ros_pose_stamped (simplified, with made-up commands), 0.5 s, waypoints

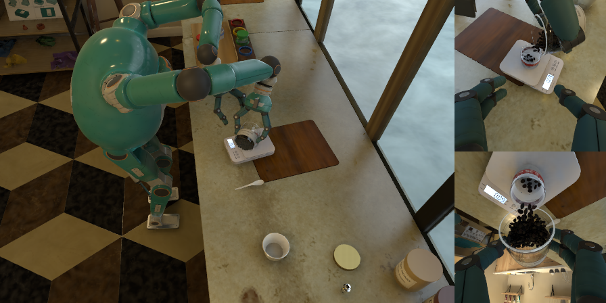R 448 -353 124, -29 -47 -83, 87 -50 -2, 62, tips 0 -43 145, 12 37 146, -12 36 146. L 412 -237 109, 38 -50 -78, -80 -60 0, 78, tips 0 48 146, 12 -47 146, -12 -46 146. Base. Camera 283 -1107 983, 7 62 -78, 99 -10 1
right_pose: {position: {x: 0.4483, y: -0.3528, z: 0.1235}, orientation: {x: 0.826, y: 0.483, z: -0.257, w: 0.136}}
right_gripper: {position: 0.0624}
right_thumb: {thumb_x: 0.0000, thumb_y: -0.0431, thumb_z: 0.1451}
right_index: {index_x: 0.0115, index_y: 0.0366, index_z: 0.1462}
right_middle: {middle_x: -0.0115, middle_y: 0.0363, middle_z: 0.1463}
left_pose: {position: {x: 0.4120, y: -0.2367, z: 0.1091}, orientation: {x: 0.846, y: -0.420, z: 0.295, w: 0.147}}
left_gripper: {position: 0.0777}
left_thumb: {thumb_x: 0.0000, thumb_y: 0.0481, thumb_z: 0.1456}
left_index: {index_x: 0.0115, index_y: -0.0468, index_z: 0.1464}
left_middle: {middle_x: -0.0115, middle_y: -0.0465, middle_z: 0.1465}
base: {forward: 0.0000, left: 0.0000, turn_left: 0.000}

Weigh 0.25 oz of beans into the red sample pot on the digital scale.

right_pose: {position: {x: 0.4511, y: -0.3487, z: 0.1259}, orientation: {x: 0.810, y: 0.473, z: -0.306, w: 0.163}}
right_gripper: {position: 0.0479}
right_thumb: {thumb_x: 0.0000, thumb_y: -0.0037, thumb_z: 0.1333}
right_index: {index_x: 0.0115, index_y: 0.0044, index_z: 0.1373}
right_middle: {middle_x: -0.0115, middle_y: 0.0041, middle_z: 0.1373}
left_pose: {position: {x: 0.4125, y: -0.2362, z: 0.1087}, orientation: {x: 0.845, y: -0.420, z: 0.295, w: 0.146}}
left_gripper: {position: 0.0782}
left_thumb: {thumb_x: 0.0000, thumb_y: 0.0484, thumb_z: 0.1456}
left_index: {index_x: 0.0115, index_y: -0.0471, index_z: 0.1464}
left_middle: {middle_x: -0.0115, middle_y: -0.0468, middle_z: 0.1465}
base: {forward: 0.0001, left: 0.0001, turn_left: 0.000}
